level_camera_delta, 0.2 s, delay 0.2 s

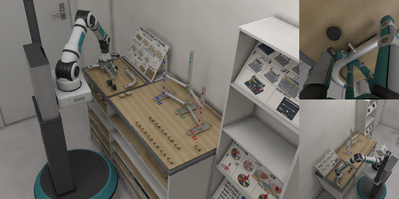R -322 1452 2304, 0 100 0, -86 0 -51, 18, tips 0 -18 145, 104 -34 136, 7 15 144, -7 15 144, -104 -34 137. Base. Camera 1488, 0 60 80, 100 -1 0

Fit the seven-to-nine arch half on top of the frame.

R506475496502500499485t500531476i489503506m492477485r508476484l510503507 B500500500
